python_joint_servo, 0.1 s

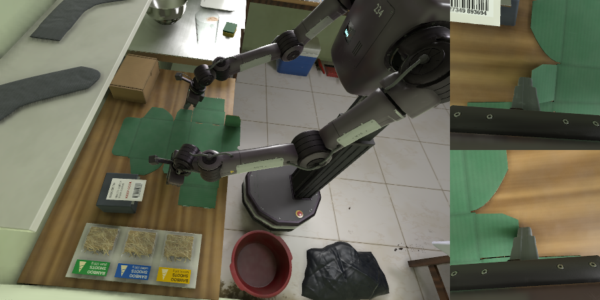R joints 27 2 -23 54 -5 -58 31, 639 -127 15, 38 -3 -93, -6 -100 0, 0. L joints 29 8 3 53 -30 -58 21, 659 247 48, 37 -14 -92, -5 -99 13, 0. Torso joints 878. Base. Camera 527 607 824, -8 -53 -85, -100 -1 10
right.servo_j([0.477, 0.043, -0.409, 0.944, -0.094, -1.014, 0.539])
right.gripper.move(0.000)
left.servo_j([0.513, 0.135, 0.061, 0.923, -0.525, -1.012, 0.374])
left.gripper.move(0.000)
torso.move(0.878)
base.move(0.000, 0.000, 0.000)

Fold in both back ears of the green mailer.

right.servo_j([0.476, 0.041, -0.404, 0.942, -0.100, -1.012, 0.539])
left.servo_j([0.521, 0.081, 0.189, 0.935, -0.639, -1.039, 0.407])
